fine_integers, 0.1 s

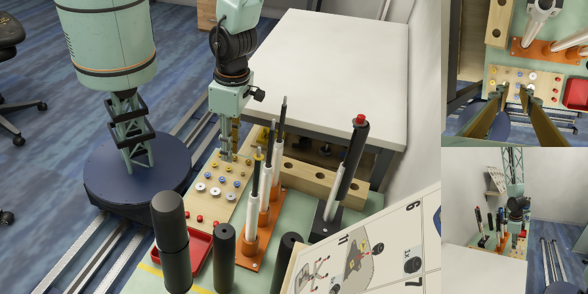R 171 -543 134, -1 0 -100, -78 -63 1, 32. Base. Camera -213 -1197 799, 36 67 -65, 88 -48 0
17124,-54349,13378,28293,-13562,-106,3193,0,0,0

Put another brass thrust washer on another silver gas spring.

18373,-51869,9231,28362,-13573,-24,3193,8,7,4
